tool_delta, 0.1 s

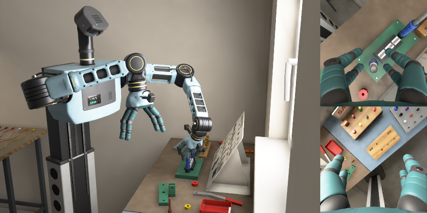R -64 389 1122, 9 98 -15, -83 0 -55, 112, tips 19 -66 131, 19 66 131, -19 66 131, -19 -66 131. L 118 690 1647, -28 84 47, 86 0 51, 43, tips 19 30 131, 19 -30 131, -19 -29 131, -19 29 131. Base. Camera 1581, 0 26 96, 100 2 0

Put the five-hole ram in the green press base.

R500500500500500500500t500500500i500500500m500500500r500500500 L492500458499499502501t500500500i500499500m500499500r500501500 B500500500
